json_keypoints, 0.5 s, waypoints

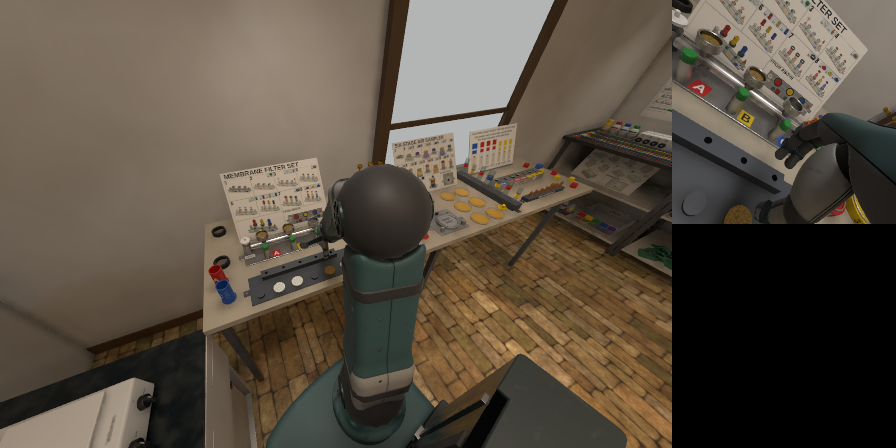R 467 -187 116, 1 0 -100, 89 -45 1, 51, tips 15 14 124, 24 80 126, 7 80 125. Base. Head -38 41. Camera 6 121 709, 60 -47 -65, -62 -79 0
{"arm": {"points": [465.6, -186.3, 235.7, 435.3, -170.6, 115.3, 498.5, -202.5, 116.0], "thumb": [15.0, 14.0, 124.3], "index": [24.1, 79.9, 125.5], "middle": [6.5, 79.6, 125.3]}, "base": [0.0, 0.0, 0.000], "head": [-0.664, 0.711]}

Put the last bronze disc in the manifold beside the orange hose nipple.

{"arm": {"points": [439.9, -193.1, 171.4, 408.9, -176.1, 51.3, 471.2, -210.4, 51.4], "thumb": [15.1, 13.7, 124.3], "index": [24.1, 80.1, 125.5], "middle": [6.5, 79.7, 125.3]}, "base": [-0.1, 0.0, 0.000]}
